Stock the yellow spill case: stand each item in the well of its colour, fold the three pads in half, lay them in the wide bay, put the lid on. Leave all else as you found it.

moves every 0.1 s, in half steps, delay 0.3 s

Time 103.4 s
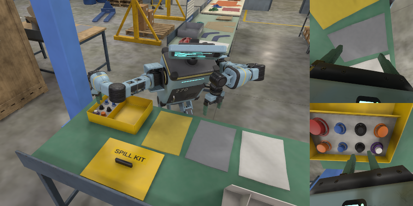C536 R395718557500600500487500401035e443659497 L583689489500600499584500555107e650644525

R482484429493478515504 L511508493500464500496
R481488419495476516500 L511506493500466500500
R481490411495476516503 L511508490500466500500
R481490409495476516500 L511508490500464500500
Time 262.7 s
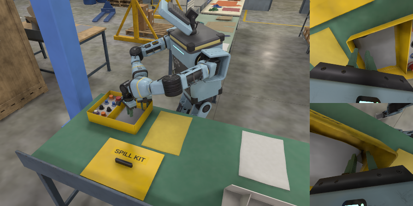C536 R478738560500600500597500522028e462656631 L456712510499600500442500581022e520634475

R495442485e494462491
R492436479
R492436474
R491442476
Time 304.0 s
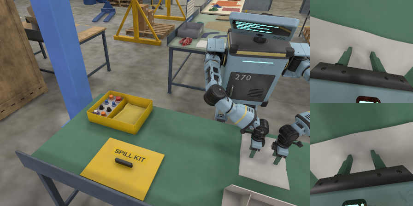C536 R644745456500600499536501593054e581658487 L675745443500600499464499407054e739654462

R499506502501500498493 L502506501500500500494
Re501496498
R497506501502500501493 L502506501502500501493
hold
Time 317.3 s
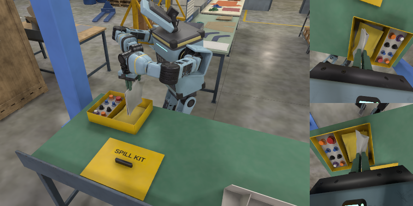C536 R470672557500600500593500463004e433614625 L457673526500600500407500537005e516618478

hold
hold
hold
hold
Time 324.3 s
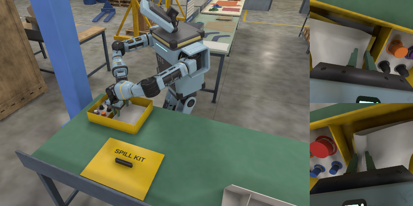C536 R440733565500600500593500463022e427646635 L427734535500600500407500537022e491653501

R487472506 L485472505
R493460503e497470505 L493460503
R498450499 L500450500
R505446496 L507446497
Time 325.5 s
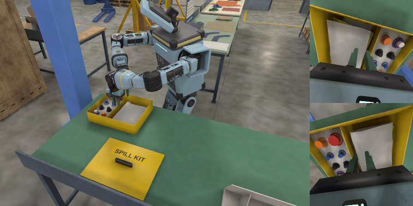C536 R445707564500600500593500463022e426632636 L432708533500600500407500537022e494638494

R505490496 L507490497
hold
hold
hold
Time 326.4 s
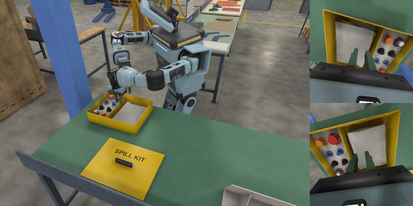C536 R448701563500600500593500463022e427627635 L435702531500600500407500536022e498634490

R465476542500488500503 L512498435500470500506
R459472548500486500500 L510498429500466500500
R456468553500484500503e493478561 L511498425500464500503
R454468556500482500500e495478562 L512498423500464500500
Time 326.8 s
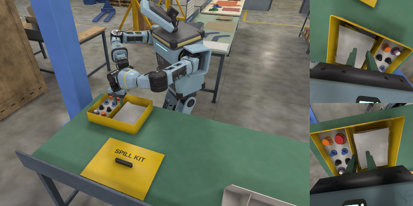C536 R443698568500600500595500469026e425626641 L437702522500600500403500522028e503634485

R453466558500482500503 L512498423500464500503
R453468558501482498500 L512498426498464499500
R451466557502482501504 L511496425498464499503
R451468557502484501500 L512496423500464500500
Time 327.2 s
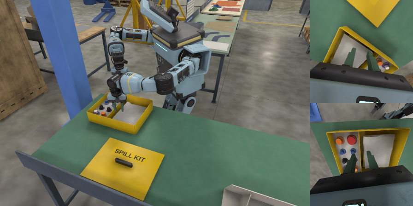C536 R434691579500600499598500481032e423621655 L440701506500600501400500496034e511634479

R453466558500484500503 L513498424500466500500e524494487
R454466556500482500500 L513498424500466500500
R454468556500482500503 L511496425500464500505
R453470558501484498500e511490547 L511500425500464500500
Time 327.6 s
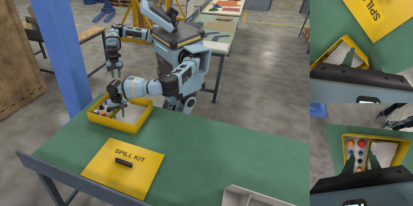C536 R424684592500600500600500494039e423620669 L442701489500600500405500469040e517634475

R451466557502484501503 L512498423498464499503
R451466557502482501500 L513496424498464499500
R453466558500482500503 L513496424500464500503
R454466556500484500500 L511498425500466500500
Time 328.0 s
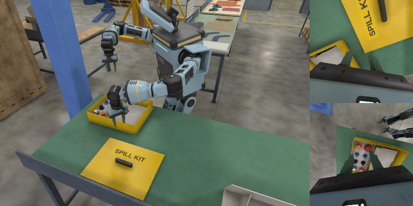C536 R413677604500600500600500507045e426618681 L445700473500600501416500445045e521634473

R455468555500484500500 L511498425498466499503
R459472548500484500500 L511498427498466499500
R464476544500488500504e511490521 L511498432499468502500
R471480536502490501500 L509498442499474502500
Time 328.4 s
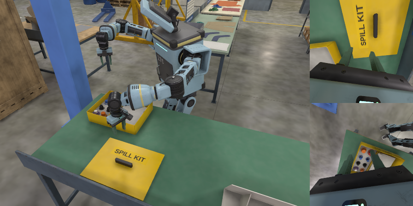C536 R403669617500600500598500520051e429617690 L448699456500600501434501425051e522634472

R476482528502492501500 L506498455500478500500
R481488519500494500500 L505500468498484499500
R487492513500496500500 L504500479498490499503
R495496509 L502500489
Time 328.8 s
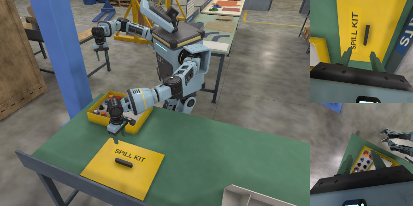C536 R395663626500600500596500530055e431616695 L451699442500600500453500411054e520635473

hold
hold
hold
hold
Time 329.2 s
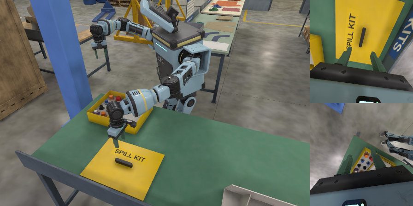C536 R392661629500600500594500533055e431616696 L451699437500600500461500408057e518636475

hold
R499510497e494516499 L500508500
R499528497501500498500e482554499 L500530500501500498500e500524488
R498548499502500497500e472590500 L502552501502500497500e505546477
R497556501502500497500e471602501 L502560501502500497500e509558470
R500552500e476598502 L498550499e513558471
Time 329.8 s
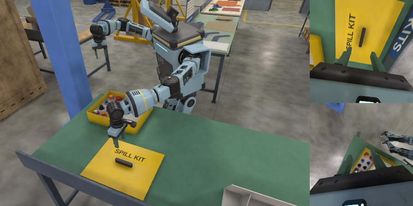C536 R392661629500600500594500533055e431617696 L451699437500600500461500408057e518636474

R502540501e481586500 L498538499e514552473
R502534501e482576499 L500534500e515552476
R500534500e483574497 L500532500e512554479
R500538500499500502500e484578495 L498536499499500502500e513558482
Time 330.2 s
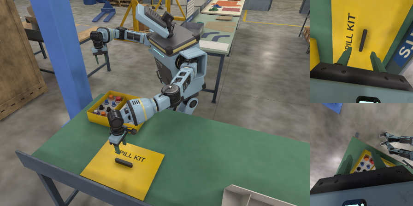C536 R392674629502600501594497533055e425638696 L452712437503600501461502408057e519648469

R502534501e485578493 L498532499e511560486
R502530501e488566493 L498526499499500502500e509560489
R501520498499500502500e490546494 L498518499501500503500e506554490
R501506498e494520499 L498506499e505534496
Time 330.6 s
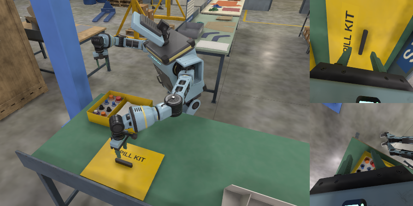C536 R392682629501600501594498533055e422655695 L452720437502600501461501408057e522660465

R502498501 Le500514500
L500498500
hold
hold
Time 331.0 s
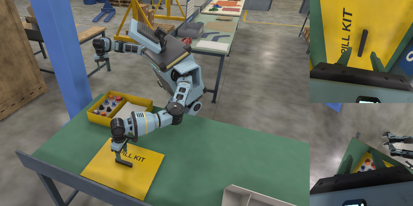C536 R392687629500600500595500533055e419665694 L451724437500600500461500408057e523671463

L500510500
L501520498
L501530498
L500538496
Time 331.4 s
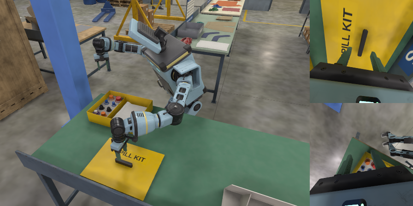C536 R392686629500600500594500533055e420665694 L451724436500600500461500408057e523671463

L500542496497500501500
L501542498
L501536498
L501532498
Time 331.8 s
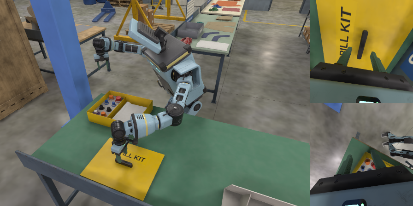C536 R392686629500600500595500533055e420665694 L452728436500600501461501408057e523673463

L500532500
L500530500
L500526500
L500518500
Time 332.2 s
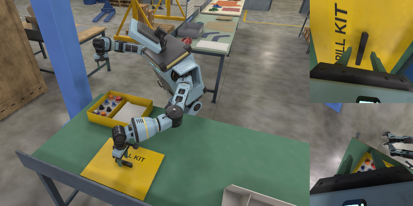C536 R392686629500600500595500533055e420665694 L452737435500600499461499408057e523677464

L500510500
L500504500
hold
hold
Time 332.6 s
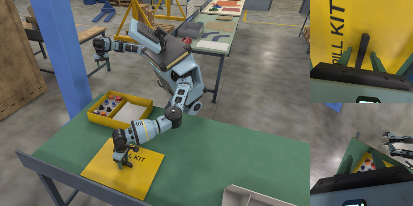C536 R392686629500600500594500533055e420665694 L452743435500600499461499408057e522679464

L500500500500498500460
L500500500500498500460
L500500500500500500460
L500500500500500500460
hold
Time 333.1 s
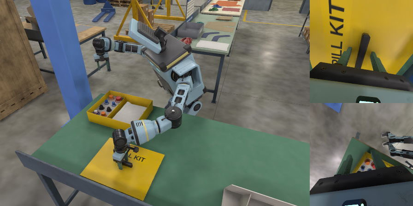C536 R392686629500600500594500533055e420665694 L452743435500600499462499408056e522679464

hold
L501502498500500500500
hold
hold
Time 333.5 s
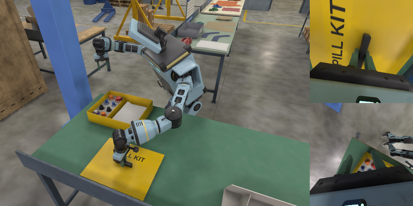C536 R392686630500600500595500533055e420665694 L452743436500600499462499408018e522679464

L500496500
L500488500
L498476499
L497466501
L499458502
L501456503
L502456504
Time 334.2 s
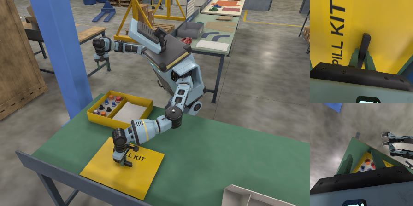C536 R392686629500600500594500533055e420665694 L452740435500600499462500408018e522678464

L500456507
L498452511
L499448513
L501444514
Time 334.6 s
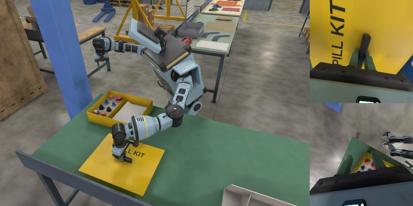C536 R392686629500600500594500533055e420665694 L452733436500600499462499408018e523675463

L502444515
L501448514
L499456513
L498462511
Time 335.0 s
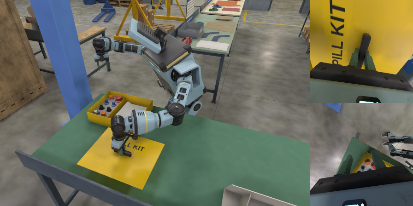C536 R392687629500600500594500533055e420665694 L452722438500600499462499408018e525671462

L499468509
L500476507
L501482505
hold
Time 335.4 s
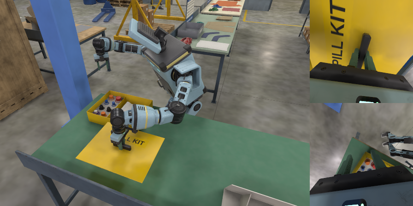C536 R392687629500600500594500533055e420665694 L452712441500600499462499408018e525668462

hold
hold
L498498503500502500500
L498498508500506500500
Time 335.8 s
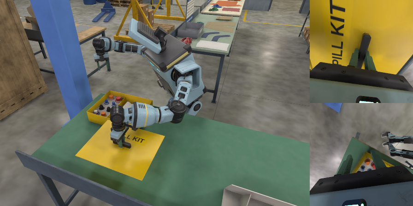C536 R392687629500600500594500533055e420665694 L452709442500600500462500408018e525667462

L497498512500510500500
L498498515500512500500
L498496520500514500500
L498496522500516500500
L495496527500520500500
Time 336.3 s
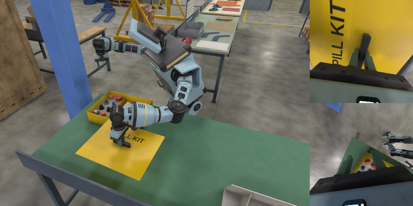C536 R392687629500600500594500533055e420665694 L451710444500600500457500410018e525667462

L494496529500524500500
L493496535500528500500
L493494538500530500500e500492500
L494494541500532500500
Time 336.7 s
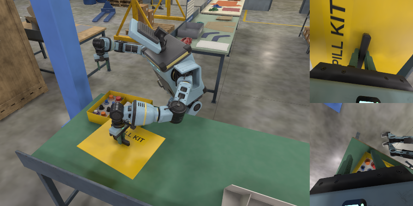C536 R392686629500600500594500533055e420665694 L450710449500600499445499417018e525667462

L493494543500534500500
L491496546500534500500
L491494546500534500500
L492494544500536500500
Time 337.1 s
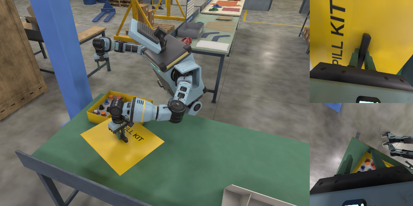C536 R392687629500600500595500533055e420665694 L449709457500600499426499432018e524667462

L492494544502536501500
L494496545502534501500
L492496544500534500500
L492496544500536500500
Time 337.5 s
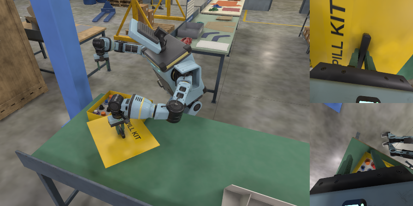C536 R392687629500600500594500533055e420665694 L447709467500600499411499455018e522667463

L492494544500536500500
L492494544500534500500
L492496544500534500500
L494496545500536500500
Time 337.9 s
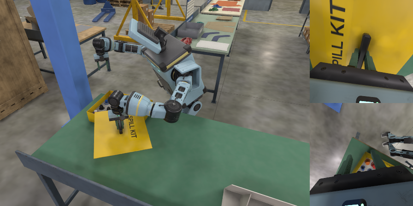C536 R392687629500600500594500533055e420665694 L445709475499600500403499478018e520667464

L493496547500536500500
L494496545500534500500
L494498545501536498500
L492498544500536500500
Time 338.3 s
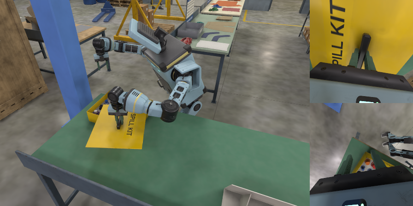C536 R392687629500600500594500533055e420665694 L443708485499600500400500505018e516668465

L491498546500534500500
L494498545500534500500
L494496545500536500500e479494511
L493498543500536500500e479494511
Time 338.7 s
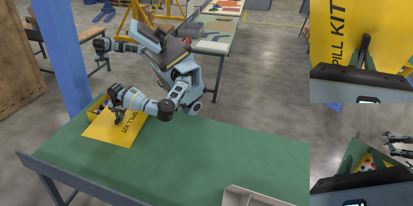C536 R392687629500600500594500533055e420665694 L442708495500600500405500532018e511668467

L492498544500536500500e476496513
L494500545500534500500
L494498545502534501500
L495500544502534501500
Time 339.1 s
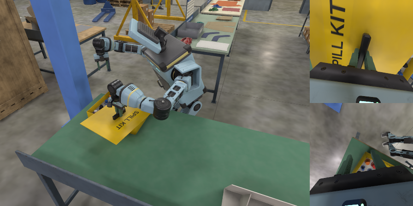C536 R392687629500600500594500533055e420665694 L440709506500600499420500560018e506668470

R500500500 L494500545500536500500
L492500544500536500500
L492498544500534500500
L494500545500534500500
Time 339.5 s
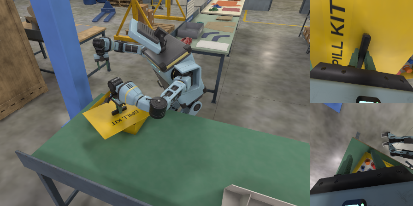C536 R392686629500600500594500533055e420665694 L438709515500600500439500579018e501668473

L494500545500536500500
L494500545500536500500
L494500545500534500500
L494500545500534500500
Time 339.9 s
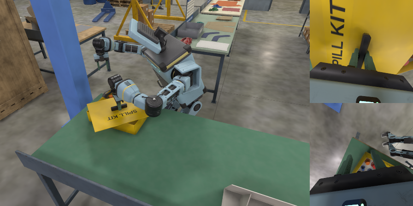C536 R392687629500600500594500533055e420665694 L436710525500600500463500593018e495669477

L493498543502534501500
L493498543502534501500
L494498541500532500500
L494500536499528502500
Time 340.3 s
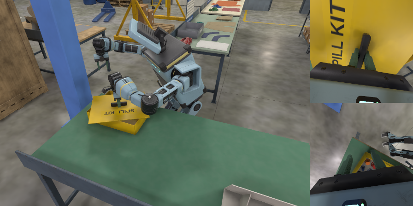C536 R392687629500600500594500533055e420665694 L435711535500600500489500599018e489669482

L495500532499524502500
L496498526500522500500
L497498517500520500500
L499500513502516501500
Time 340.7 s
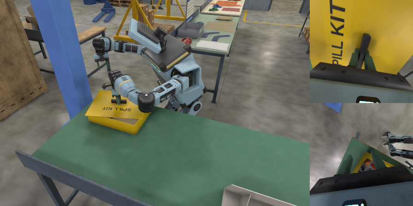C536 R392687629500600500594500533055e420665694 L433711542500600499511501599018e485669487

L500502512500512500500
L498508515500510500500
L496514519500510500500
L497520517500512500500
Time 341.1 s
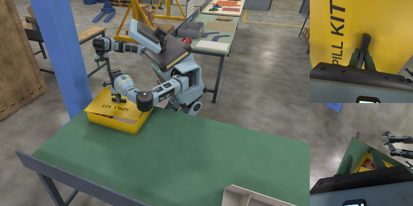C536 R392687629500600500594500533055e420665694 L433711547500600500526500597018e482669490

L498520511500510500500
L499514506500508500500
L500508504500506500500
L500504504
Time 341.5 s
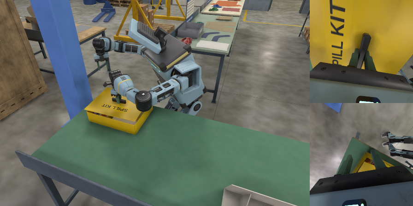C536 R392687629500600500594500533055e420665694 L432716550500600499535501594018e481671492

L499500502
hold
hold
L504500500
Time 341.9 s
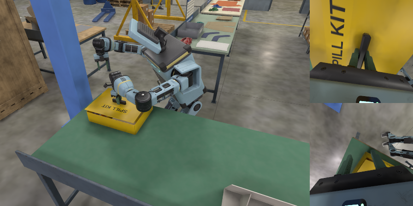C536 R392687629500600500594500533055e420665694 L432718551500600500538500592018e480672493

L509504501
L512506500
L509504501
L504502500500502500500
hold
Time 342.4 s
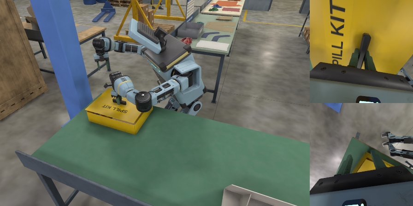C536 R392687629500600500594500533055e420665694 L432719551500600499538501592018e481673493

hold
hold
L500500500
L500504500500498500500
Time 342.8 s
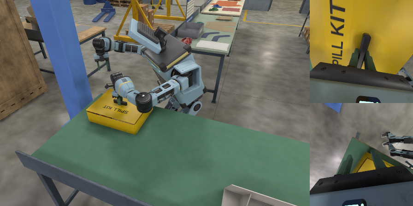C536 R392687629500600500594500533055e420665694 L434720551500600499539501592018e481673492

L502506501
L500506500
L500508500
L500508500
L500506500
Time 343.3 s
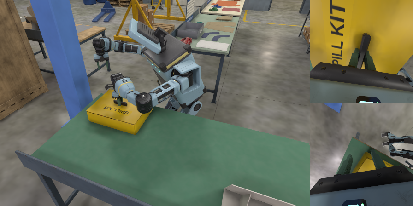C536 R392687629500600500594500533055e420665694 L434721551500600499538500592018e481674492

L500504500
L500504500
hold
hold
